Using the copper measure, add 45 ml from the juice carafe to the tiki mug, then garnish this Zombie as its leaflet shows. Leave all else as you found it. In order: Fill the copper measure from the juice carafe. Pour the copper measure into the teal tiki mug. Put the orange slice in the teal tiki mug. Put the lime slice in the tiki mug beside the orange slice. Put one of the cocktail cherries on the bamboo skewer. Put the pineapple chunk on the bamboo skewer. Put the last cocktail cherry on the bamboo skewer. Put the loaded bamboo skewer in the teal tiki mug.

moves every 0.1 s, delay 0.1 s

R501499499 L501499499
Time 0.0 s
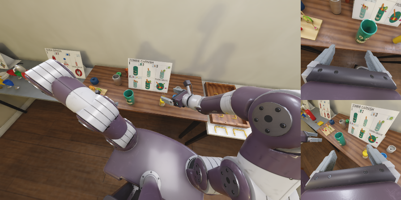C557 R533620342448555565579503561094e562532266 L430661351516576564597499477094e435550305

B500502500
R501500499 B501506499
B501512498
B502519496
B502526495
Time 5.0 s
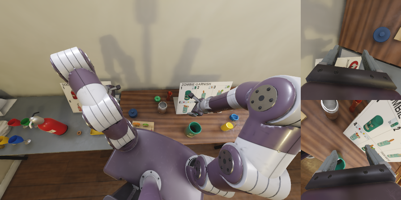C557 R581650330505593537554466577085e568535275 L443656369521587544502545411067e449546314

R558530485485491473500 L515495519503538523500
R558530484485490474500 L516496519504538523500
R558529484485490474500 L518496518504539523500
R557528485485490475500 L520497516505539522500
R556526486485489476500 L522498516505538521500
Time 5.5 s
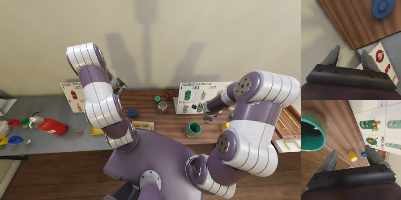C558 R610665323542589516524472593085e577547291 L451654379511592538428534439067e457545319

R556527486486489477500 L522499517506539522500
R555526486488490478500 L523499516506539522500
R554526487489491479500 L523498516505538521500
R551524487490491480500 L523498517505538521500
R543521489492492483500 L523498517506539521500
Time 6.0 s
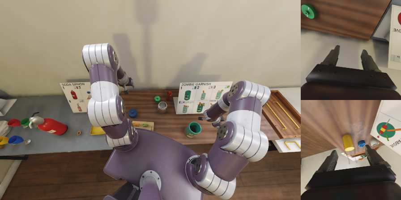C558 R639680316571570507499491600085e590568302 L463654389502591542400500505067e466546322

R532515492494494487500 L524498517506539521500
R518508495497497492500 L525498515507539521500
L527498513508539521500
L529497511509539520500
R499499498 L532497510510539520500
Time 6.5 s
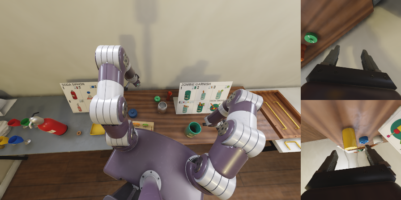C558 R650685314580559507492500600085e599583304 L476654397501585552435461565067e473549325

L533497509510539520500
L533497509510539519500
L534498507511539519500
L535498505512539518500
L536498500513539518500
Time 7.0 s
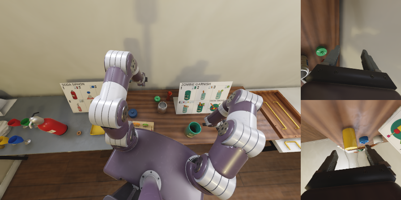C558 R650685314580559507492500600085e599583304 L494653402512577563510436576067e479553324

L536498497513539517500
L537498494514539516500
L537499493515539515500
L536502492516539515500
L533507491516539514500
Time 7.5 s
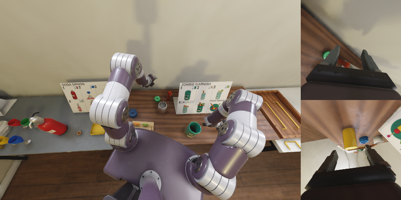C558 R650685314580559507492500600085e599583304 L513653400536567565571435528067e483556325

L528516491517539512500
L523525490519539510500
L520532489520540508500
L518536487520540507500
L516538487520539507500
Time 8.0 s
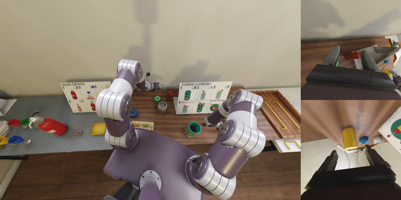C558 R650685314580559507492500600085e599583304 L528665396564558550576456452067e484568333

L515538487520538507500
L514538487520538507500
L513537487519537507500
L510532489516531506500
L507524492512523505500
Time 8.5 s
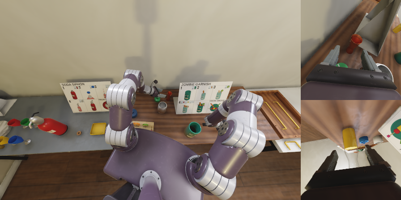C558 R650685313580559507492500600085e599583303 L537685389581556518528490404067e483590344

L503513495507513503500
hold
L499499499501500500500
hold
hold
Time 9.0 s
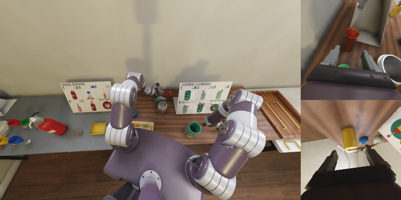C558 R650685313580559507492500600085e599583304 L538690387581557510512500401067e484597346

hold
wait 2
R499498498 L499498498
hold
R500499499
hold
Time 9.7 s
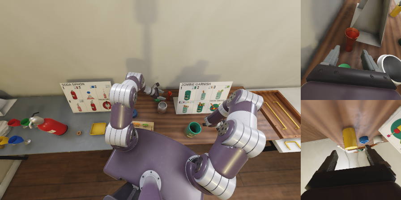C558 R650685313580559507492500600085e599582303 L538689387581557510512500401067e484597346

hold
R506504499 L506504501
R513510500499499500500 L513509502
R521516500 L520514504
R525518501500499500496 L523516505500500500494
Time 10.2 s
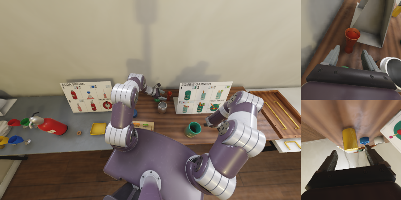C558 R654688314580559507491501600085e601585303 L542692388581557510512500401067e486599347

R525517501 L523515504
R523514500500500499494 L521512503500499500489
R518509500 L516507502
R513505500 L512505501
R507501500 L506502501
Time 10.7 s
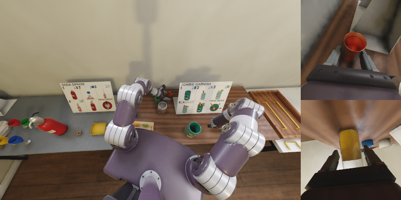C558 R666696314581558507491501600076e608594300 L552699390581558510512499401056e492608347

hold
hold
R499499499501500500460 L499499499501500499471
R499499499501500500460
R499499499500500500460 L499499499500500500500
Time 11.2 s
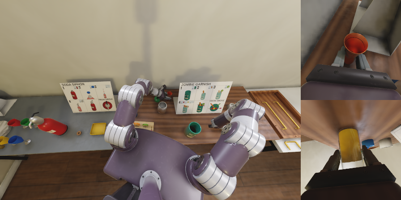C558 R667696314581558507491500600059e610595299 L554699390582557510512500401034e494610347

R499499499500500500490
R499499499500500500490
R499499499500500500490 L499499499500500500490
hold
hold
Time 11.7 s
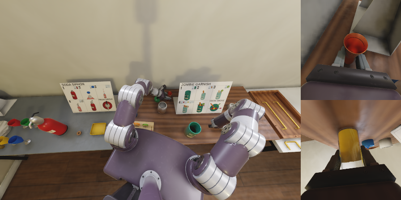C558 R667696314581558507491501600060e610595299 L553699390581557510512500401034e493610347

hold
hold
R499490500 L500490499
R498481500500499500500 L499480499
R493474501499496500500 L499468496
